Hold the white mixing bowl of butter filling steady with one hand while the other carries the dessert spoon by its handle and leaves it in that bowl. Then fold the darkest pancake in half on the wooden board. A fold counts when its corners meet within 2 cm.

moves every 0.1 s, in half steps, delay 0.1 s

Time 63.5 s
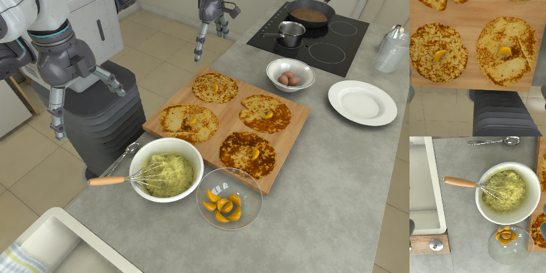C552 R441597339500600500554500584126t500425646i512574647m488574647e349560334 L504615425500600500446500416126t500575645i512426647m488426647e492572518

R499498503 L499498503
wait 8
L498498501t500499500i500501500m500501500
R493502505500496500500t500506500i500494500m500494500 L497500497t500494500i500506500m500506500
R490508508500492500500t500512500i500489500m500489500e500516489 L496504491498502501500t500488500i500512500m500512500
R485516510500488500500t500511500i500489500m500489500e497526482 L497510482497504503500t500489500i500511500m500511500
R482524513500482500500t500509499i500490499m500490499e491526482 L499516475496506506500t500490500i500511500m500511500
R476534516500476500500t500507500i500489500m500489500 L499522464494506507500t500493500i500511500m500511500
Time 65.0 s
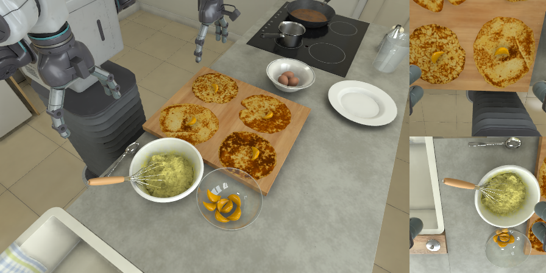C552 R440599340500600500549500587111t500436646i512563647m488563647e348563332 L504616423499600499445499416110t500564646i512437647m488437647e492573516

R471538520500472500500t500506500i500489500m500489500 L497526458494508507500t500495500i500511500m500511500
R470542522500470500500t500506500i500488500m500488500 L497530452493510509500t500495500i500511500m500511500
R468544523500470500500t500506500i500489498m500489498 L496534446491512510500t500494500i500511500m500511500
R468546523500470500500t500507499i500489493m500489493 L498536443490510508500t500492500i500511500m500511500
R468544523500468500500t500508500i500488487m500488487 L499536442490510508500t500491500i500511500m500511500
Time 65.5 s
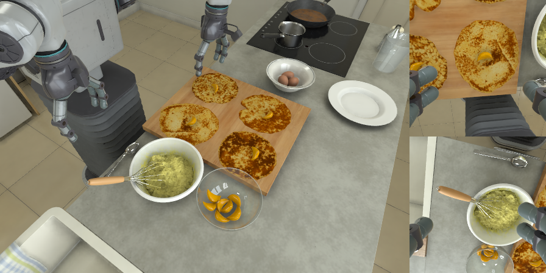C552 R433610344500600500526500596084t500445646i512547646m488547646e342570327 L503624411491599494439490421085t500555646i512453647m488453647e495578507

R468544523500468500500t500509498i500488486m500488486 L498534445490510508500t500491500i500512500m500512500
R469544525500470500500t500509494i500489490m500489490 L498536445490510508500t500491500i500512500m500512500
R469544525500470500500t500509491i500489496m500489496 L498536443490512508500t500492500i500505500m500505500
R468544523500468500500t500510488i500491499m500491499e481522494 L498536443490512508500t500492500i500505500m500505500
R470544522500468500500t500511489i500495500m500495500 L498536445490510508500t500489500
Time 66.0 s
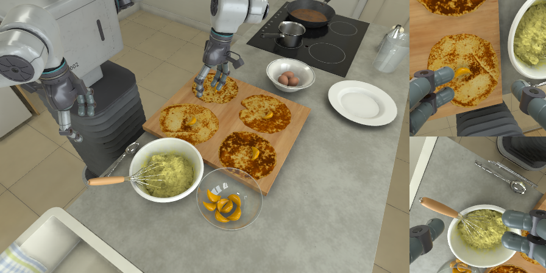C552 R425623350500600500498500600052t500459640i512528631m488528631e335578324 L503634395482598488433479429056t500542646i512469647m488469647e496586495

R469544525500468500500t500510493i500497500m500497500 L496536446488510509500t500498499i500503499m500503499
R470544522501470502500t500507497 L496538450488510509500t500490498i500510498m500510498
R470544522500470500500t500506500 L495542453488510507500t500495500i500501500m500501500
R476546520500470500500t500505500i500499500m500499500 L493542458489508506500t500493499i500504499m500504499
R477550519500470500500t500505499i500499499m500499499e493536492 L488546464491508505500t500499501i500496501m500496501e492532462
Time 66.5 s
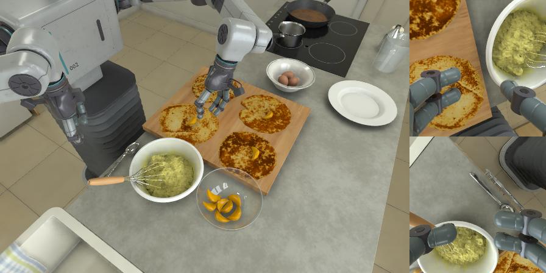C552 R417635355500600500470500595032t500473629i512522631m488522631e329585323 L502645380473594481429467438037t500530645i512476646m488476646e495595483

R484554515500470500500t500506498i500497499m500497499e495534491 L487546471491508505500
R489558511500470500500t500499500i500499500m500499500e496522495 L485544478491506505500
R493562509500470500500t500501500i500498500m500498500 L485538484493504505500
R496564506500472500500t500499501i500501501m500501501 L488532492494504502500
R501566502500472500500 L490520495494504502500
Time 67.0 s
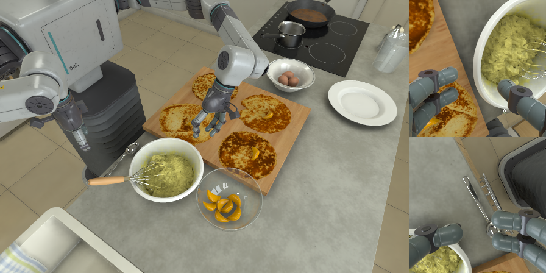C552 R413651357500600500445500583026t500477629i512520630m488520630e327593321 L499657372467592477427460445040t500529646i512472647m488472647e494603477

R504570499500472500500e514524492 L493514498
R507574497500470500500i500501500m500501500e518524491 L496506501
R511574496500472500500
R511566496499476498500
R509554496499480498500
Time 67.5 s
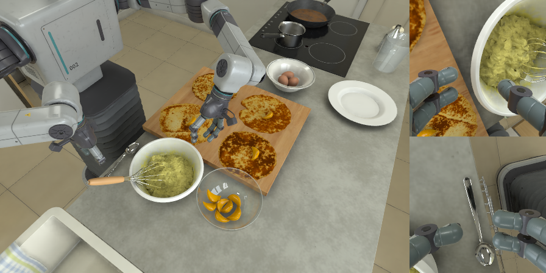C552 R415671356499600500425499566027t500478629i512521631m488521631e330598320 L497661370466591476426458447040t500529646i512472647m488472647e494606477

R506538498499484498500
R504524500500490500500e511514496 Le498502494
R503512501
hold
hold
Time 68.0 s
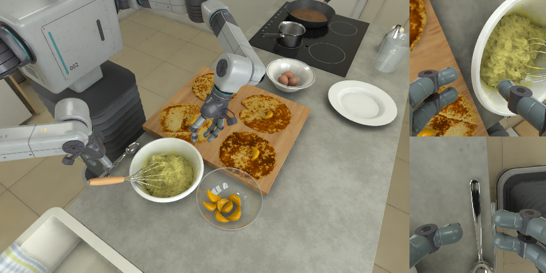C552 R417681355500600501418499557027t500478629i512521631m488521631e333602319 L497661370466591476426458447040t500529646i512472647m488472647e494606477

hold
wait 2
R500494504 L498496505
R498494505
R498494505 L498494505
hold
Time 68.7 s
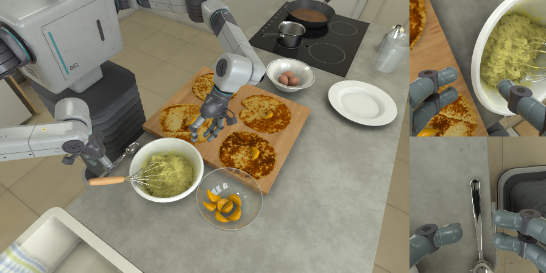C552 R417680356500600500418500557027t500478629i512521631m488521631e333601319 L497661371466591476426458447040t500529646i512472647m488472647e494606477

hold
hold
R500510500 L496508500
R501526497497498499500 L492522497
R500542496 L486538492
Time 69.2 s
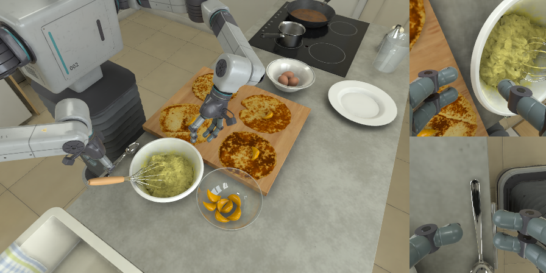C552 R417682355500600500418500557027t500478629i512521631m488521631e333602319 L497662370466591476426458447040t500529646i512472647m488472647e494606477

R500550494500496500500 L483546489
R497544497 L481548490
R498534501 L482542492t500496500i500503500m500503500
R499526503 L485534495t500494500i500505500m500505500
R499520503 L488524496t500494500i500505500m500505500
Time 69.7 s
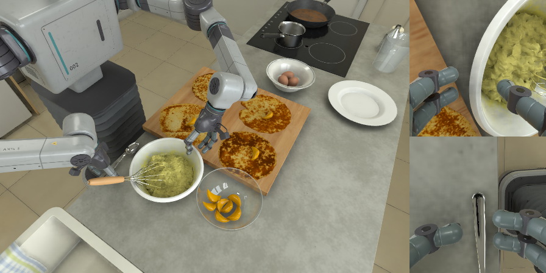C552 R417693354500600500416500555027t500478629i512521631m488521631e335604318 L493674367465591476426458447037t500527646i512473647m488473647e493611474

R499510503 Lt500494500i500505500m500505500
Lt500494500i500505500m500505500
Lt500494500i500505500m500505500
L499498503t500494500i500505500m500505500
Lt500494500i500505500m500505500
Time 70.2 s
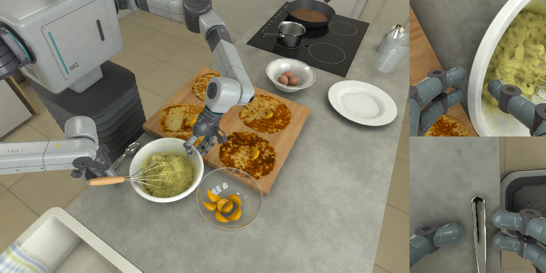C552 R417696354500600500416500555027t500478629i512521630m488521630e336605318 L492677366466591476426458447020t500518646i512481647m488481647e493613473

Lt500494500i500505500m500505500
R499500503 Lt500494500i500506500m500506500
R501504502 Lt500494500i500506500m500506500
Lt500494500i500506500m500506500
Lt500499500i500506500m500506500
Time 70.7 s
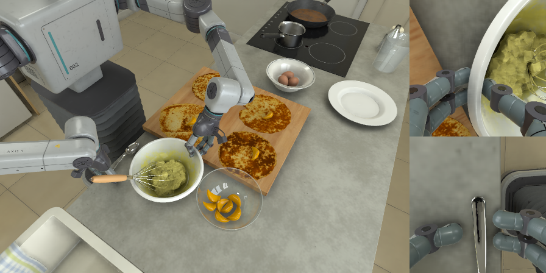C552 R417696354500600500416500555027t500478629i512521630m488521630e336605318 L491677366466591475426458447004t500510646i512489647m488489647e493613473

Lt500500499i500506500m500506500
Rt500499501 Lt500496498i500501499m500502499
R499502503 Lt500491497i500502498m500502498
Rm500500501 Lt500488495i500504497m500504497
Lt500488495i500506497m500506497
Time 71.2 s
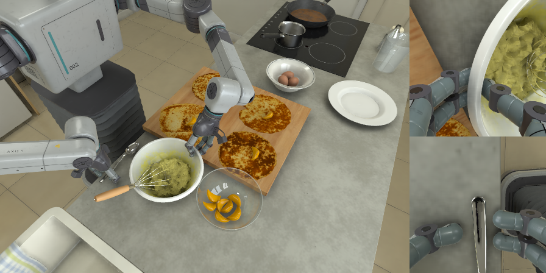C552 R417696354500600500416500555027t500478629i512521630m488521630e336605318 L491677366466591476426458447000t500508646i512492647m488492647e493613473

Ri500501501
R499500503 Lt500490496
Ri500501502
Rt500500501i500500501m500500501
Rt500505501i500495501m500495501
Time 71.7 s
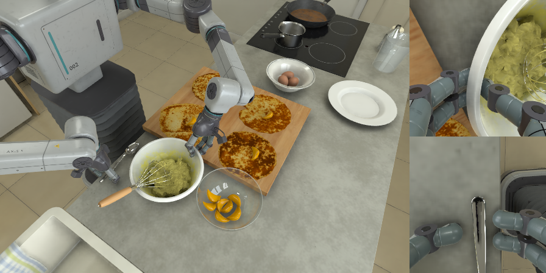C552 R417696354500600500416500555027t500477629i512521630m488521630e336605318 L491677366466591476426458447000t500508646i512492646m488492646e493613473

Rt500505500i500495500m500495500
Ri500495500m500495500
Rt500503500i500495500m500495500
Ri500495500m500495500
Rt500503500i500495500m500495500
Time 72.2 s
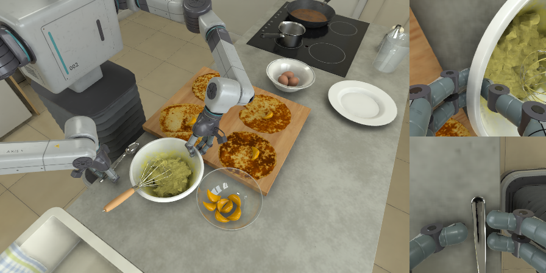C552 R417696354500600500416500555016t500483629i512515630m488515630e336605318 L491677366466591476426458447000t500508646i512492646m488492646e493613473

Rt500503500i500495500m500495500
R499500503t500504500i500495500m500495500
Rt500504500i500495500m500495500
Rt500499500i500495500m500500501
Rt500500499i500499500m500499500
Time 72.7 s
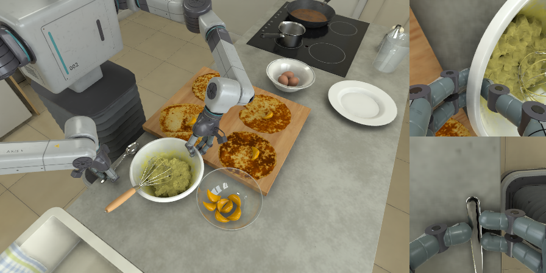C552 R417696354500600500416500555007t500486630i512509631m488510631e336605318 L491677366466591476426458447000t500508646i512492646m488492646e493613473

Rt500503498i500499498m500498498
Ri500499499m500498499
Rt500504499i500498499
hold
hold
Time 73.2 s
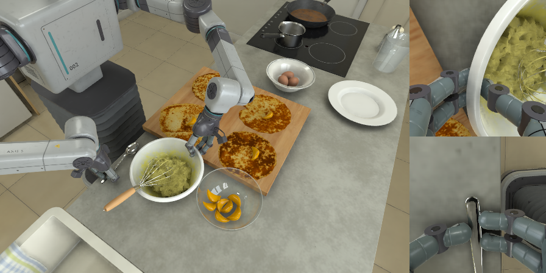C552 R417696354500600500416500555006t500486629i512509630m488509630e336605318 L491677366466591476426458447000t500507646i512492646m488492646e493613473

Rm500497499
hold
hold
hold
hold
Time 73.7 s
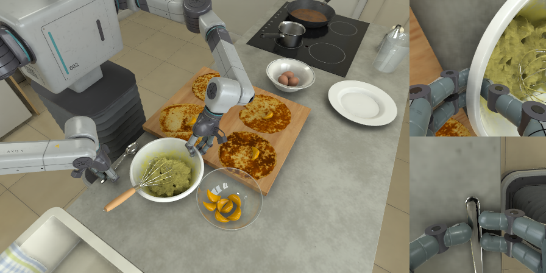C552 R417696354500600500416500555006t500486629i512509630m488509630e336605318 L491677366466591476426458447000t500507646i512492646m488492646e493613473

R499494503
R499486503
R499478503m500498499
R499474503
R501474502
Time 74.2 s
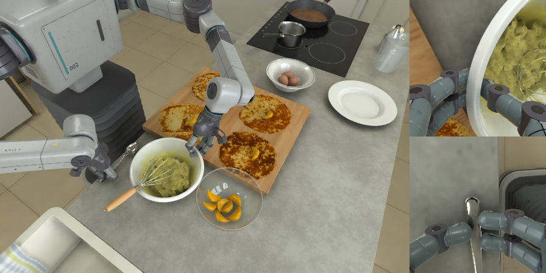C552 R417693354500600500416500555006t500486630i512509630m488509630e335605318 L491677366466591476426458447000t500507646i512492646m488492646e493613473

R501476504
R500484504
hold
R499496503
hold
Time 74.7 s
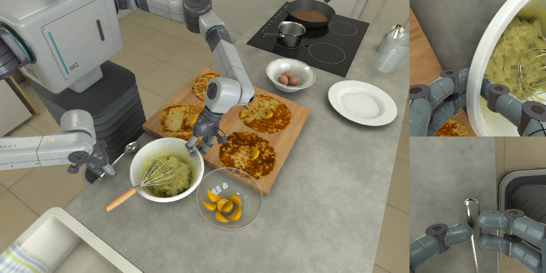C552 R417690354500600500416500555005t500486630i512509630m488509630e334604318 L491677366466591476426458447000t500507646i512492646m488492646e493613473

hold
hold
hold
hold
hold
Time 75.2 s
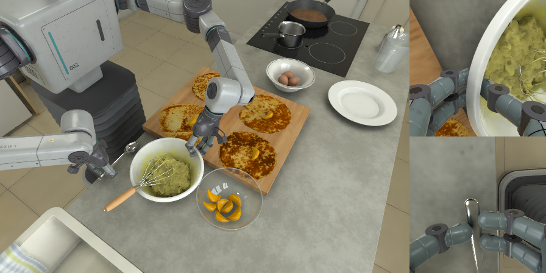C552 R417690354500600500416500555005t500486630i512509630m488509630e334604318 L491677366466591476426458447000t500507646i512492646m488491646e493613473

hold
hold
hold
hold
hold
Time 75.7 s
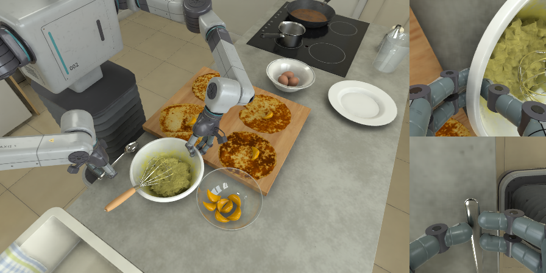C552 R417690354500600500416500555005t500486630i512509630m488509630e334604318 L491677366466591476426458447000t500507646i512492646m488491646e493613473

hold
hold
hold
Rt500504497m500498499
hold
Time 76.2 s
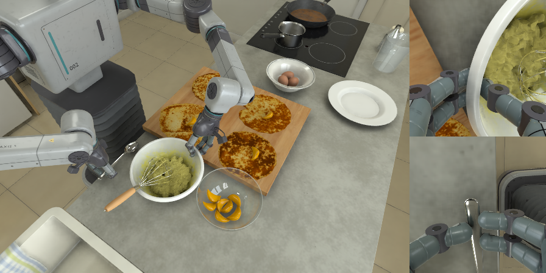C552 R417690354500600500416500555005t500486630i512509630m488509630e334604318 L491677366466591476426458447000t500507646i512492646m488491646e493613473

hold
hold
hold
hold
hold
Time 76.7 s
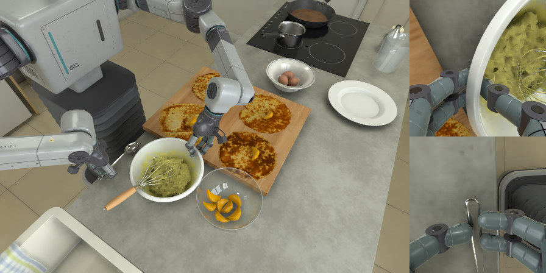C552 R417690354500600500416500555005t500487629i512509630m488509631e334604318 L491677366466591476426458447000t500507646i512492646m488491646e493613473

hold
hold
hold
hold
hold
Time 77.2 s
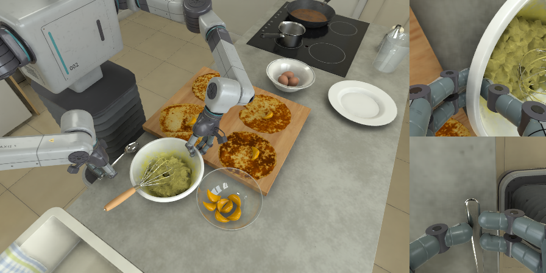C552 R417690354500600500416500555005t500487629i512509630m488509631e334604318 L491677366466591476426458447000t500507646i512492646m488491646e493613473

hold
hold
hold
hold
hold
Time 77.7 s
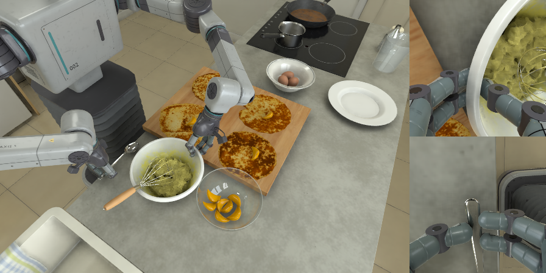C552 R417690354500600500416500555005t500487629i512509630m488509631e334604318 L491677366466591476426458447000t500507646i512492646m488491646e493613473

hold
hold
hold
hold
hold
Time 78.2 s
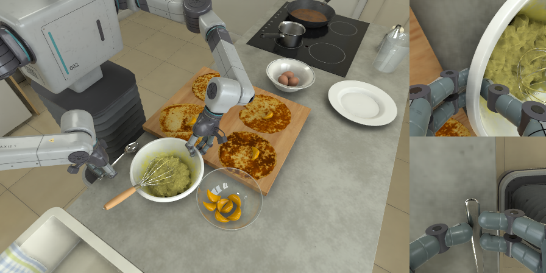C552 R417690354500600500416500555005t500487629i512509630m488509631e334604318 L492677366466591476426458447000t500507646i512492646m488491646e493613473

hold
hold
hold
hold
hold
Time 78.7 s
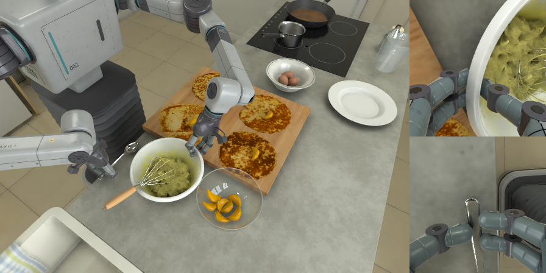C552 R417690354500600500416500555005t500487629i512509630m488509631e334604318 L492677366466591476426458447000t500507646i512492646m488491646e493613473

hold
hold
hold
hold
hold
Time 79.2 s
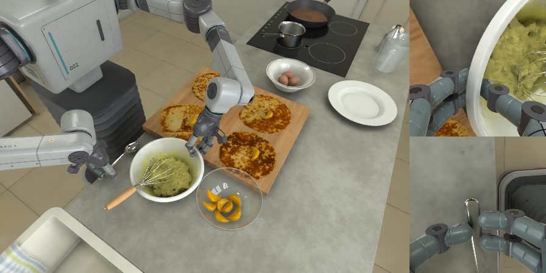C552 R417690354500600500416500555005t500487629i512509630m488509631e334604318 L492677366466591476426458447000t500507646i512492646m488491646e493613473

hold
hold
hold
hold
hold
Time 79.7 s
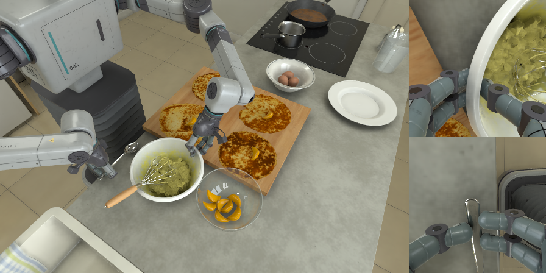C552 R417690354500600500416500555005t500487629i512509630m488509631e334604318 L492677366466591476426458447000t500507646i512492646m488491646e493613473

hold
hold
hold
hold
hold
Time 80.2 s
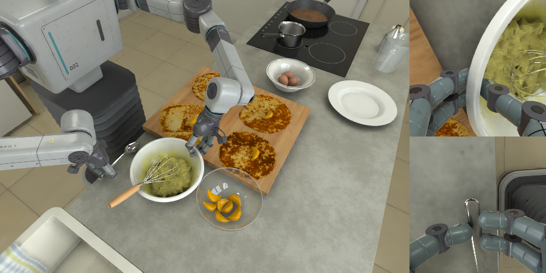C552 R417690354500600500416500555005t500487629i512509630m488509631e334604318 L492677366466591476426458447000t500507646i512492646m488491646e493613473

hold
hold
hold
hold
Rt500503498i500497500m500497498
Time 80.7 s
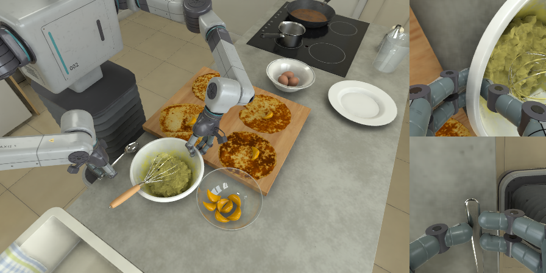C552 R417690354500600500416500555005t500487629i512509630m488509631e334604318 L492677366466591476426458447000t500507646i512492646m488491646e493613473

hold
hold
hold
hold
hold
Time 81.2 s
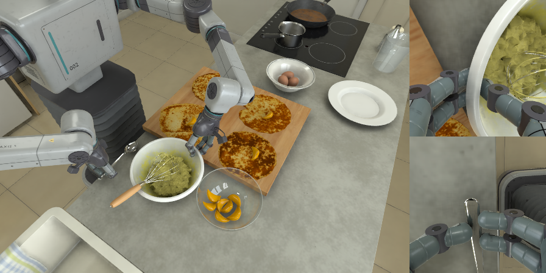C552 R417690354500600500416500555005t500486629i512509631m488509631e334604318 L492677366466591476426458447000t500507646i512492646m488491646e493613473

hold
hold
hold
hold
hold
